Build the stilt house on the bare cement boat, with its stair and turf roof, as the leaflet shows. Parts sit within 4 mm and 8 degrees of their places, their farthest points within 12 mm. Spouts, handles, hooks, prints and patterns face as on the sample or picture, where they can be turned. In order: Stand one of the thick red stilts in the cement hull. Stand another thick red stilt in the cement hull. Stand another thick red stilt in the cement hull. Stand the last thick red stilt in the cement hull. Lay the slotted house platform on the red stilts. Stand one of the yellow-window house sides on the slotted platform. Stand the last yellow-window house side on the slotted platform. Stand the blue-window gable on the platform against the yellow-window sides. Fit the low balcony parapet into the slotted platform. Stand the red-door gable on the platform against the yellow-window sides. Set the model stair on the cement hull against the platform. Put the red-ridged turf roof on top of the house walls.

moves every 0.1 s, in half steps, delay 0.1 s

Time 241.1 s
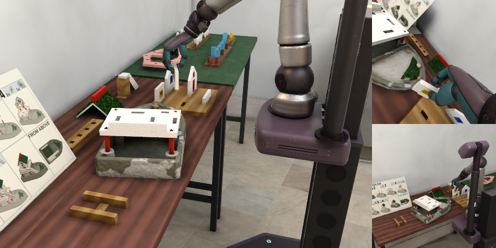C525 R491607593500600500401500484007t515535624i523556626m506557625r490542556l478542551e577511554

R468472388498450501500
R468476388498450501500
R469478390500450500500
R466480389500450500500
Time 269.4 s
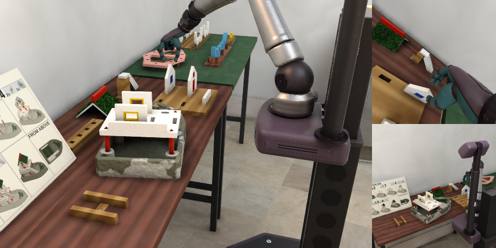C525 R485617661500600500404500527034t515522624i524571626m507571625r490540566l479539559e555530588

R501510497t500503500i500499500m500499500
R501524497t501507499i500496499m500497499r500500499l500500499
R501540497t500506500i500494500m500495500r500500501l500500501
R502548499m500495500r500500501
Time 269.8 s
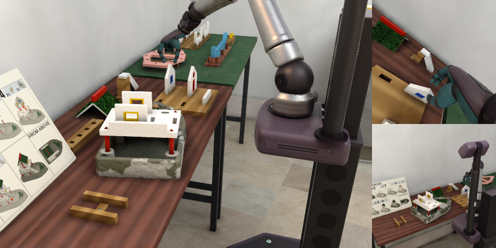C525 R485620661500600500404500527025t515528624i524568625m507568625r490540565l479539559e554531589

R504546499t500499500i500501500m500500501
R504538499t500506498i500497499m500497499r500500499l500500499
R503524497t500499500i500499500m500499500r500500499l500499500
Rt500504499i500497500m500497499l500500499
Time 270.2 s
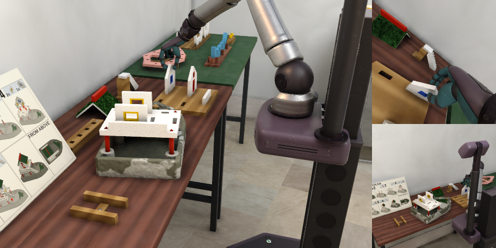C525 R485627661500600500404500527019t515531623i524565625m507565625r490540566l478539559e554533591

Rt501508498i499495499m500496498r500500497l501500497
R502500499t500502501i500496500m500496500r500500501l501500500
Ri500497500r500500501
Rt499499502i500498501m500498502l500500502
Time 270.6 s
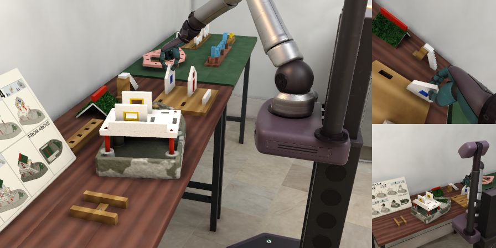C525 R485627661500600500404500527013t515533624i524561625m507561625r490540566l479539559e554533591

Rt500503500i500496500m500496500
Rt500505500i500496500m500495500
R501498497t500501500i500495500m500495500
Rt500504498i500499499m500499499
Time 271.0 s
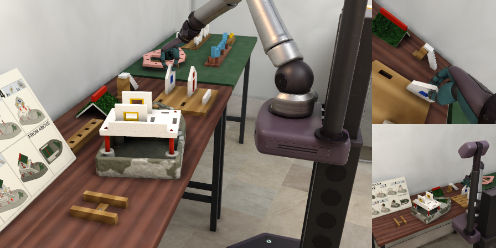C525 R485627661500600500404500527009t515533625i524558626m507558626r490540566l479539560e554533592

Rt501511496i499497498m499497498r500501498l500500498
Rt502518494i499495498m499495497r500500497
Ri499493498m499493497r500500497l501500497
Rt501515495r500500497
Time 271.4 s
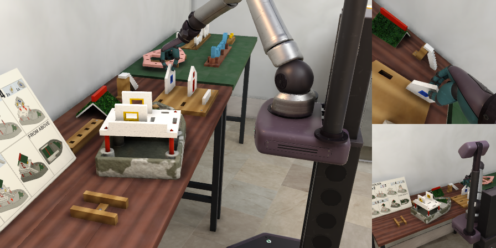C525 R485627661500600500404500527007t515536624i524558625m506558625r490540563l479539557e554533591

Rt501514495i498492497r500500497l501501497
Rr500500497
Rr500500497l500500498
Rr500501497l500500498
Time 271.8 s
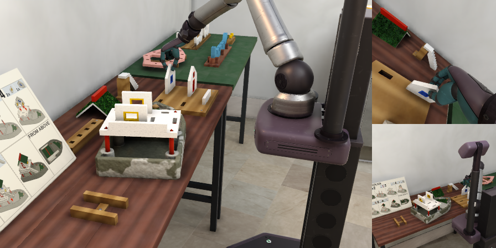C525 R485627661500600500404500527007t515536624i523558625m506558625r490540560l479540554e554533591

hold
Rr500501498l500501498
R502496499
R502482499
R501466497r499501499l500501499
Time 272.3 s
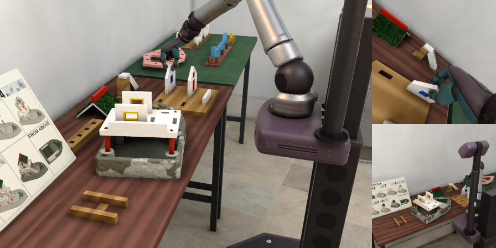C525 R485627661500600500404500527007t515536624i523558625m506558625r490541557l479541552e554533591

R495450487
R485440474
R472436451500498500500
R457434427500496500500
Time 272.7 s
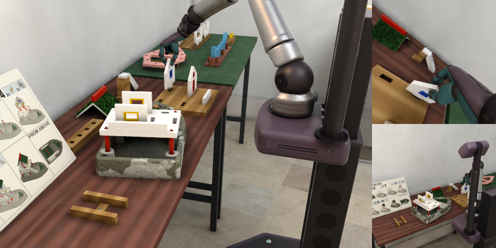C525 R483618658500600500404500527007t515536624i523558625m506558625r490542556l478542551e554530587

R446436403500494500500
R439440387500494500500
R437444376500494500500e491464419
R437448370500494500500
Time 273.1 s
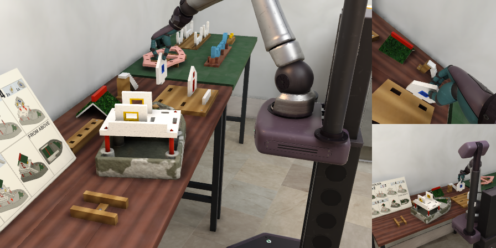C525 R474609642500600500403500524007t515536624i523558625m506558625r490542556l478542551e554523576

R440452367500494500500
R441454364500494500500
R445458363500494500500
R448460361498494501500
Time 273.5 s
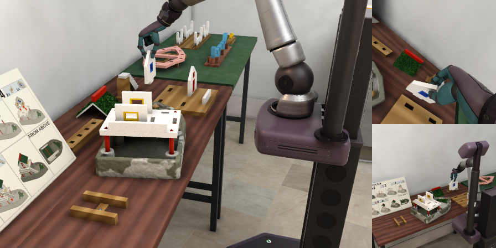C525 R464602621500600500402500521007t515536624i523558625m506558625r490542556l478542551e554519564

R452462360498494501500
R456464358498494501500
R457464356500494500500
R461466354500494500500
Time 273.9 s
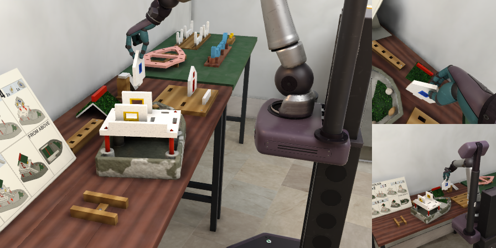C525 R457596599500600500402500518007t515536624i523558625m506558625r490542556l478542551e556515554

R465466355500492500500
R471468354
R475468353500494500500
R477470352500494500500
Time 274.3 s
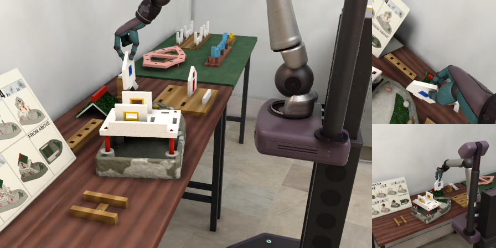C525 R451591576500600500401500514007t515536624i523558625m506558625r490542556l478542551e558514546

R482474359500494500500
R486478368498494501500
R490482379498494501500
R493484386
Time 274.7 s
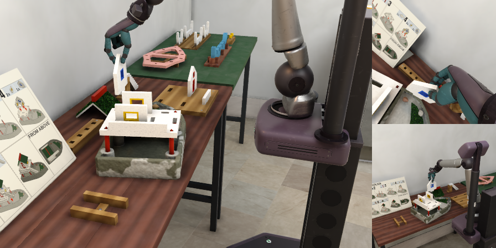C525 R448588554500600500401500511007t515536624i523558625m506558625r490542556l478542551e560513540

R497486391500496500500
R499490397500496500500
R501494400500496500500
R501500407500496500500
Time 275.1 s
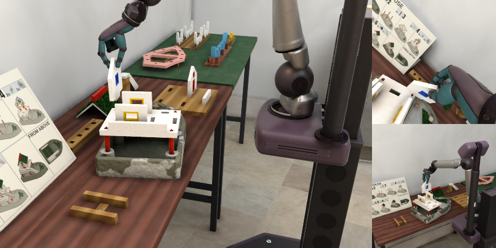C525 R447586537500600500400500509007t515536624i523558625m506558625r490542556l478542551e561513537

R503506412500496500500
R503514421500496500500
R505522438t500513495m500493496r500501499
R504528455
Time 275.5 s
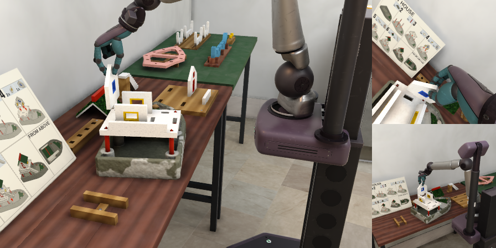C525 R447588524500600500400500507007t515536624i523558625m506558625r490542556l478542551e560513534

R504524477
hold
hold
hold
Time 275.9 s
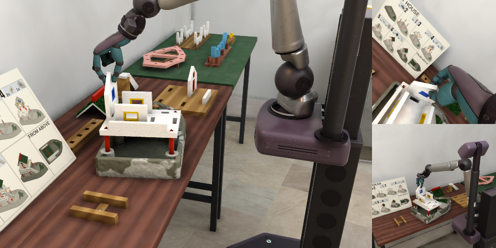C525 R447591521500600500400500507007t514535624i523557625m506558624r490543556l478542551e559513533

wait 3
R503498503
R504498505
Rt502514496
hold
hold
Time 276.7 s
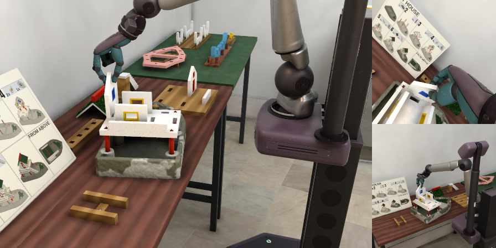C525 R447591521500600500400500507007t514535624i523558625m506558624r490543556l478542551e559513533

R503498501
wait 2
R507498501
R509500501498498501500
R513502501
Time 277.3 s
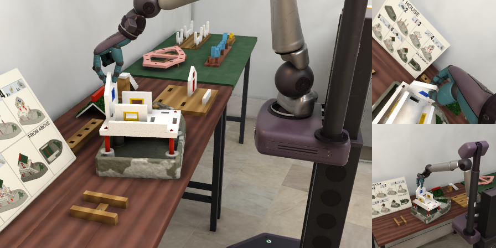C525 R448591521500600500400500506007t515535624i523558625m506558624r490543556l478542551e560513533

R513504501
R514504503497500499500
R514502503
R514502503497500499500
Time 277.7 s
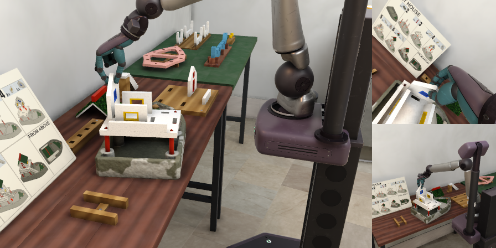C525 R449592521500600499400500506007t515535624i523558625m506558624r490543556l478542551e561513533

R513502501497500499500
R511506500
R507508501498500501500
R505512502
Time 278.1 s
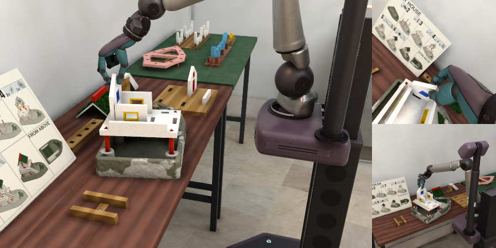C525 R451593521501600498400501506007t515535624i523558625m506558624r490543556l478542551e562513534

R503512503
R503514501
R503514501
R503514501
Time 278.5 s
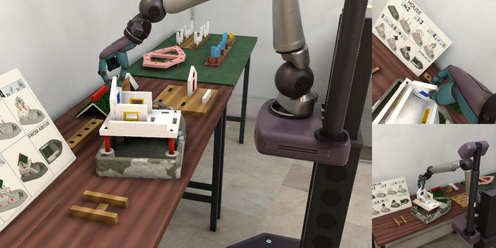C525 R451595521500600497400501506007t515535624i523558625m506558624r490543556l478542551e561513534

R503514501
R503516503
R503518503m500494498
R505518502
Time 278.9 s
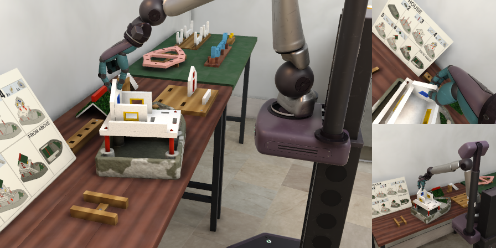C525 R451597521500600497400500506007t515535624i523558625m506558624r490543556l478542551e560513533

R504520500
hold
R503512501
hold
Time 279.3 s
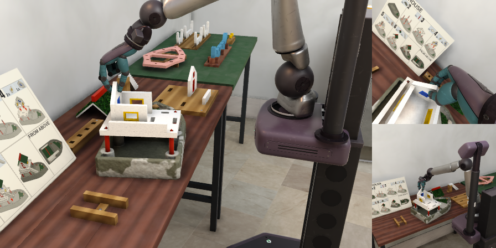C525 R451599521500600497400500506007t515536624i523557625m507558625r490543556l478542551e560513533

hold
R504504500
R504498500
hold
R503498501t501511497i499494498m499495498
Rt500504499i500498499m500498499
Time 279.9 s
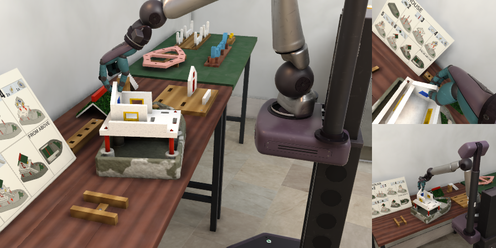C525 R451598521500600498400500506008t514535624i523558625m506558625r490543556l478542551e560513533

Rt500499500i500501500m500501500
Rt500497500i500503500m500503500
Rt500495500i500505500m500505500
Rt501491500i500509500m500509500r500499504l500498504
Rr500499503l500499503
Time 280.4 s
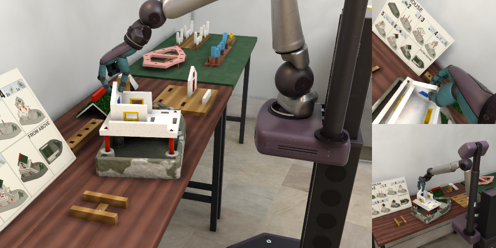C525 R451599521500600498400501506019t514529624i523563625m506564625r490542557l478541552e560513533

Rt500496500r500498506l501498506
Rt500499500r500499504
Rl501499504
Rr500500502
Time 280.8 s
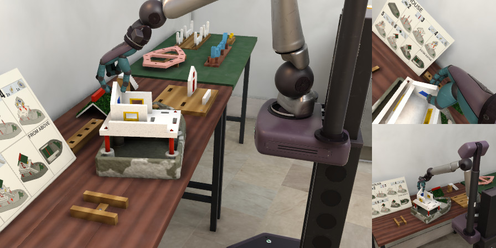C525 R451598521500600497400501506028t515525624i523568625m506568625r490541563l479539558e560513533

Rr500500502l500500502
Rr500500502
Rr500500502
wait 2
R503482501
R503464501t500498500i500502500m500502500
R503442503
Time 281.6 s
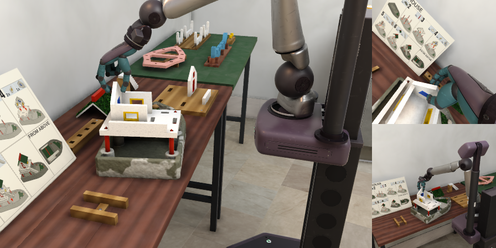C525 R451597521500600498400501506028t515525624i523568625m506568625r490541566l478539560e561513534

R504432505
R510438513
R519454525500502500500
R534476547
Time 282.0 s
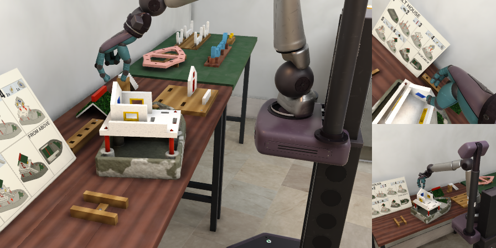C525 R451588522500600498400500506032t515523624i523570625m506570625r490541566l478539560e564512535

R547496567500504500500
R560516590500506500500
R570532605500506500500
R576542614500506500500
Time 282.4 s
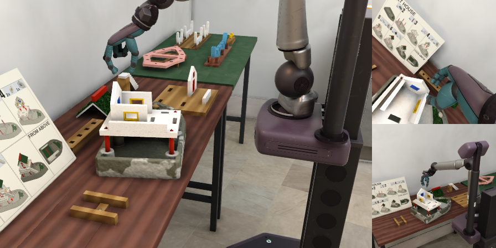C525 R458588532500600498400500508032t515523624i523570625m506570625r490541566l478539560e572510538

R579550617502506499500
R579552617502506499500
R579554617502506499500
R579554617500506500500
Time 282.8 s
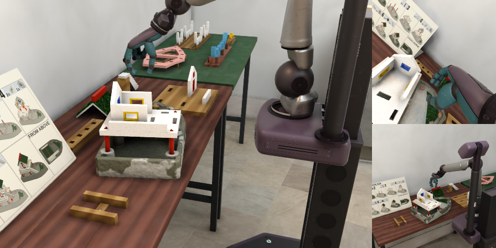C525 R470596550500600498401501511032t515523624i523570625m506570625r490541566l478539560e579509540

R579556617500508500500
R579556617
R579556617502506499500
R579556617502506499500
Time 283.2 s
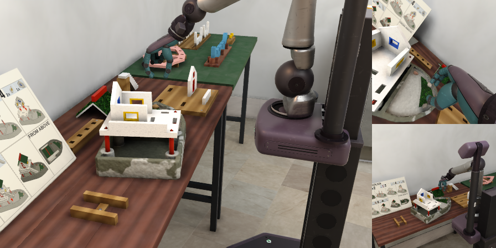C525 R482605569500600498401501515032t515523624i523570625m506570625r490541566l478539560e581509540

R578556618503506501500
R578556618503506501500
R578556618503506501500
R579556617502506499500
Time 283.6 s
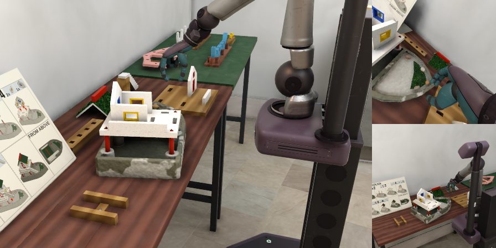C525 R494613587500600498402500518032t515523624i523570625m506570625r490541566l478539560e577510543

R579556617502506499500e441510541
R579556615502506499500
R577556616503506501500
R577558616503506501500
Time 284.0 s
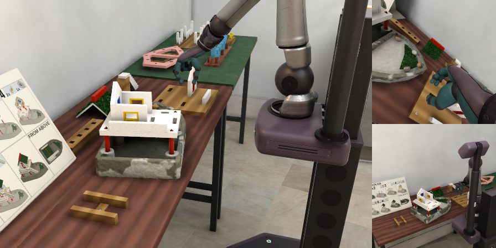C525 R507623605500600499402501522032t515523624i523570625m506570625r490541566l478539560e567512550

R577558616503506501500
R574560608502506499500
R567558598502506499500
R554554575
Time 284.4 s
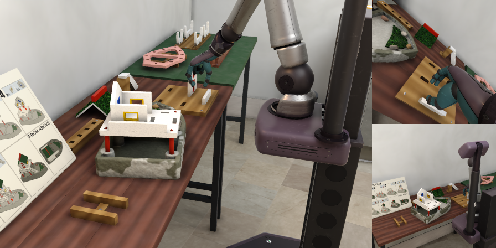C525 R518632623500600499403500525032t515523624i523570625m506570625r490541566l478539560e559517564

R539546555500504500500
R523530532
R513516516
hold
